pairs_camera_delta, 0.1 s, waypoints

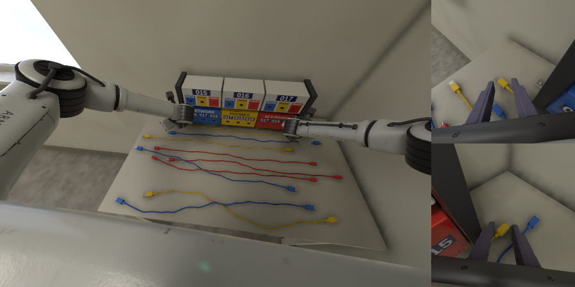R 430 -41 718, 60 6 80, 53 72 -45, 36. L -230 -114 724, -48 -5 87, 72 -59 36, 36. Base. Camera 576, 0 -59 -81

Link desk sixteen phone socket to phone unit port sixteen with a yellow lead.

R: position x=+0 y=+0 z=+0 grip=-28 | L: position x=+0 y=+0 z=+0 rotation rx=+0.0 ry=-0.1 rz=+0.1 | base forward=+0 left=+0 turn_left=+0.0
